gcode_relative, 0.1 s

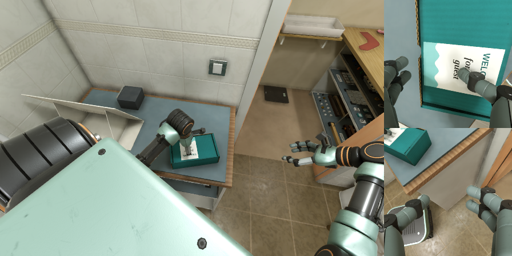R 583 -65 184, 3 69 -72, 98 -16 -12, 52, tips 0 -35 145, 12 34 146, -12 34 146. L 414 305 94, 23 7 -97, -67 -72 -20, 68, tips 0 22 141, 12 -63 146, -12 -63 147. Base. Head 38 54. Camera 110 45 770, 46 36 -81, 61 -79 0

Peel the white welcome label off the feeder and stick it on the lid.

T1 G91 G1 X0.0 Y0.0 Z0.0 A0.0 B0.0 C0.0 S52.2
T2 G91 G1 X0.0 Y0.0 Z0.0 A0.0 B0.0 C0.0 S72.4
